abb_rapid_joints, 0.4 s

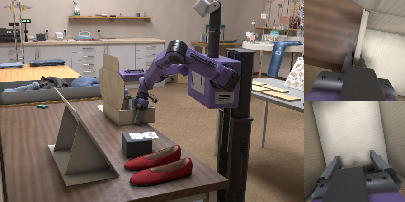R joints 57 57 120 95 -53 -102 -36, 508 -233 820, -7 40 -92, 98 18 1, 94. L joints 121 2 51 101 -61 -70 120, 468 4 823, 28 15 -95, 21 -97 -9, 17. Torso joints 665. Base. Camera 810 1801 1379, -22 -95 -24, -97 23 2
T_ROB_R: MoveAbsJ [57.3,56.9,120.5,95.0,-53.4,-101.7,-36.5], vmax, fine, tool0;
T_ROB_R: g_MoveTo 93.6;
T_ROB_L: MoveAbsJ [120.7,1.7,51.1,101.1,-61.4,-69.5,120.1], vmax, fine, tool0;
T_ROB_L: g_MoveTo 17.2;
Set_torso [665.0];
Set_base [0.0,0.0,0.0];

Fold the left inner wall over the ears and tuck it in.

T_ROB_R: MoveAbsJ [70.4,56.5,115.8,99.0,-49.1,-116.7,-15.7], vmax, fine, tool0;
T_ROB_R: g_MoveTo 42.0;
T_ROB_L: MoveAbsJ [120.1,-0.1,50.4,99.4,-59.7,-71.6,119.9], vmax, fine, tool0;
T_ROB_L: g_MoveTo 12.2;
